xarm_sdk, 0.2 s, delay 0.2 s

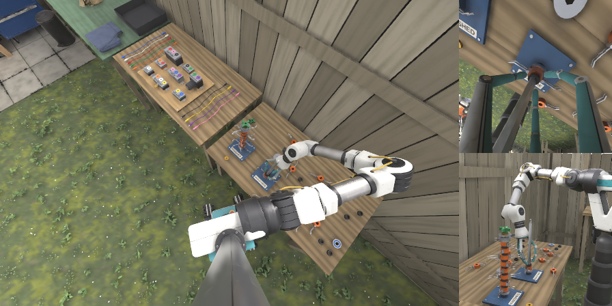R 247 -341 84, -6 31 -95, -86 -50 -11, 44, tips 0 -29 199, 25 14 200, -25 14 200. Base. Camera 46 -26 1163, 35 -9 -93, -27 -96 -1
arm.set_servo_cartesian([247.2, -341.5, 84.2, -173.5, 17.4, -57.6])
arm.set_gripper_position(216)
arm.move_thumb(0.0, -28.6, 199.4)
arm.move_index(25.1, 14.4, 199.7)
arm.move_middle(-24.6, 13.9, 199.6)
base.move(0.0, 0.0, 0.0)

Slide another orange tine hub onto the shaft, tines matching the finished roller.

arm.set_servo_cartesian([248.7, -431.4, 99.8, -174.0, 16.4, -58.3])
arm.set_gripper_position(253)
arm.move_thumb(0.0, -32.0, 199.4)
arm.move_index(27.9, 16.3, 199.7)
arm.move_middle(-28.4, 16.7, 199.6)
base.move(0.2, -0.1, 0.0)
